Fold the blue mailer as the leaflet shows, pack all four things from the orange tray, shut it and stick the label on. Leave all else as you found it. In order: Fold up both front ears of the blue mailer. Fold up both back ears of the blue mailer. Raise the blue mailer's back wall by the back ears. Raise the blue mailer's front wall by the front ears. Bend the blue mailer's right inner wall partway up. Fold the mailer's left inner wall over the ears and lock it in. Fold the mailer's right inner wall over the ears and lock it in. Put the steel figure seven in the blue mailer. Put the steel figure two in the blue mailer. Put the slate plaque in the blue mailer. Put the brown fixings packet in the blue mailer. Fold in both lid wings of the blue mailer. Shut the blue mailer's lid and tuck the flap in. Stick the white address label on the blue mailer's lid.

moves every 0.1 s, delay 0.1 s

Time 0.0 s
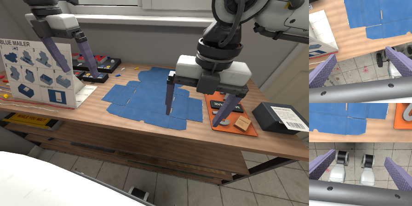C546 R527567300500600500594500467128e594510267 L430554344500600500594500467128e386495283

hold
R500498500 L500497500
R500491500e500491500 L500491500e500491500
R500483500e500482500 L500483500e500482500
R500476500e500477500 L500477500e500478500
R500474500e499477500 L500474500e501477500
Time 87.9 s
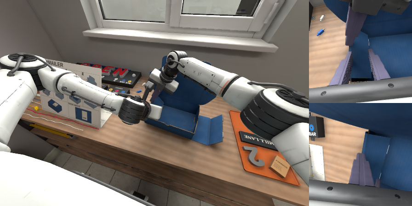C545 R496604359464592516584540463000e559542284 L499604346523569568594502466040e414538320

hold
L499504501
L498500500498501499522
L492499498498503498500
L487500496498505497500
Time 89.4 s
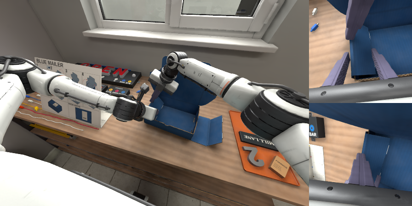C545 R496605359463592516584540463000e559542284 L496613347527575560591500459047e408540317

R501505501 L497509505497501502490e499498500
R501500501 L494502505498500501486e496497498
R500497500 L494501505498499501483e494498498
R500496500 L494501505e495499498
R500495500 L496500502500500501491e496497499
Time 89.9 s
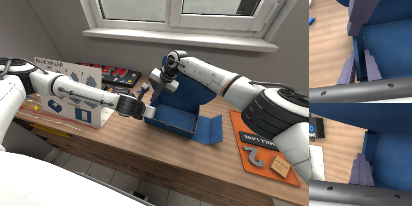C546 R497604359464592516584539463000e559542283 L495616349526579556591500458018e406539316

L496500501500500501491
L497501501500500501494
L498501501500500501494
L499501500500500501495
L500501500501500501495
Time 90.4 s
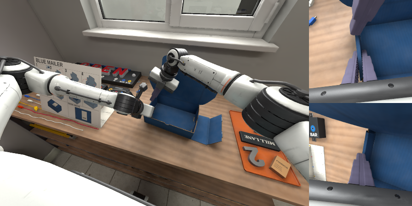C546 R497603359464592516584539463000e559541283 L493616350526579555591499458009e404539315

hold
L500501500500500501500
hold
R500500500
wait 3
R500500499
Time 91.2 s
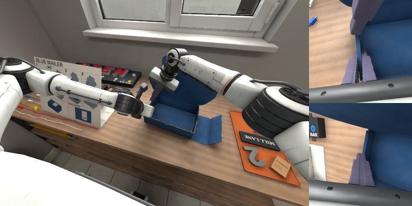C546 R497603359464592515584539463000e559541283 L493616350526579556591500458008e405539315

hold
hold
hold
R504500494499499497500 L504500494500499500500
R508500487498498493500 L507500487500497500500
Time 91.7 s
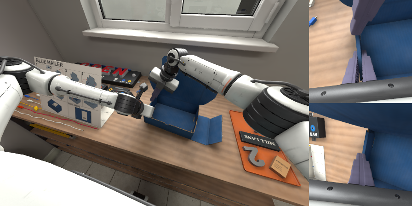C546 R497603357465593515585538463000e560540283 L494616349525579556591500459008e406539315

R510499485497497491500 L509500484500497500500
R509499485497497492500 L509500484500497500500
R508499485497497492500 L509500484500497500500
R510500485497498492500 L509500485500497500500
R510499485497498492500 L508500485500497500500
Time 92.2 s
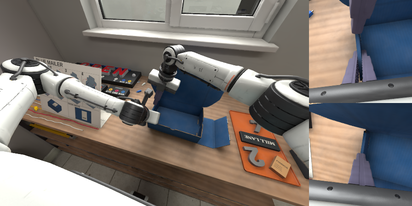C546 R502602350478597509591523466000e561537283 L498616341522579558593500464008e412541318

R509499486497498492500 L508500486500497500500
R505500491498498495500 L505500491
hold
hold
hold
R500504500 L500500500500500500508
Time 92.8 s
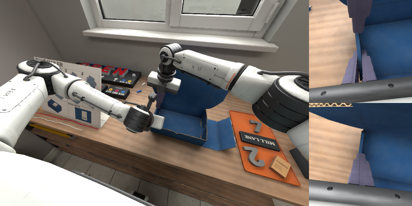C546 R505602345487599505594514468000e561535283 L500616336520579558595500468008e418543320

R500508500
R500510500
R500510500
R500511500
R501515500 L500501500500500500508
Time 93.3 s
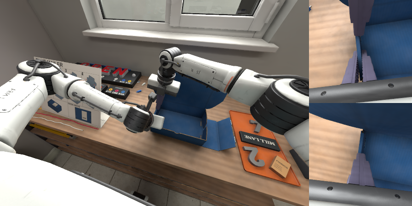C546 R504605345486599505593515468000e561537283 L500616336520579558595500468009e418543320

R502519499 L500502500
R502522499 L500504500
R502524499 L500506500
R502525499 L500508500499500500508e501499501
L500510500
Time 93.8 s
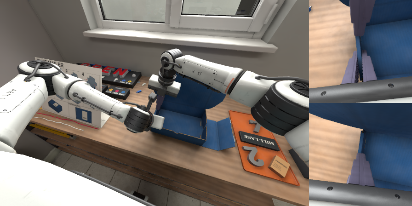C545 R505606346485599506593516468000e562538284 L500617337520578559595500468009e419543321

R502525500 L500512500
L500514500
L500516500499501500508
L500516500
R501524500
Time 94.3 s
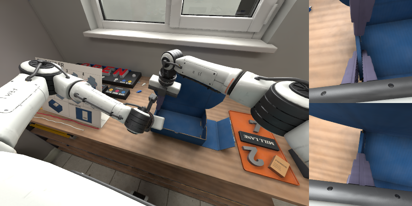C545 R505606346485599506593516468000e562538284 L500618337520578560595501468009e419544322

L500513500
hold
hold
hold
hold
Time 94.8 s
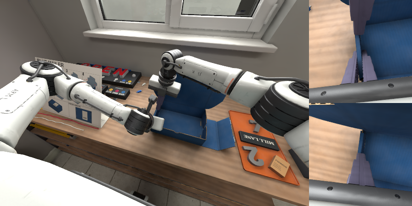C545 R505606346485599506593516468000e562538284 L500618337520577560595500468009e419544322

hold
hold
hold
hold
hold
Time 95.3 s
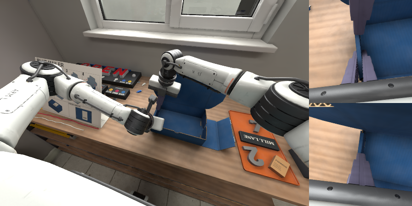C545 R505606346485599506593516468000e562538284 L500618337520578560595500468009e419544322

hold
R500514500 L500508500498500501490
R500504500 L500506500
R500490500
R502477499 L500505500498500500500
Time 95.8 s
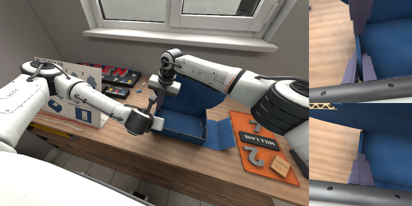C546 R505606345486599505593515468000e562537284 L500618336520578559595501468009e419544321

R507477497
R514487494500500501500
R527496490500500503500
R539499485501500504500
R546501481501500504500
